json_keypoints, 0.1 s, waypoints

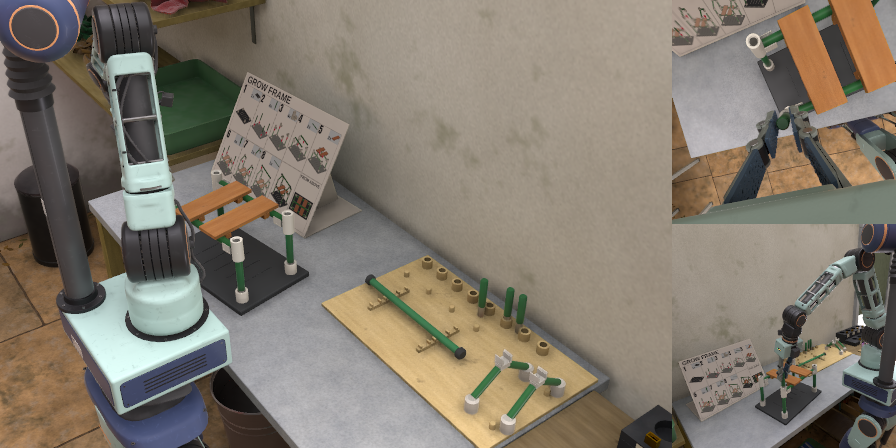R 224 423 1083, 29 0 -96, 0 -100 0, 19. Base. Camera -367 -1116 2012, 47 68 -56, 82 -57 -1
{"arm": {"points": [189.4, 422.8, 1198.1, 224.4, 442.3, 1083.3, 224.6, 403.0, 1083.4]}, "base": [0.0, 0.0, 0.000]}

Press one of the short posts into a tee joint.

{"arm": {"points": [190.8, 423.1, 1197.0, 224.1, 447.2, 1081.6, 224.2, 397.9, 1081.8]}, "base": [0.0, -0.2, 0.000]}
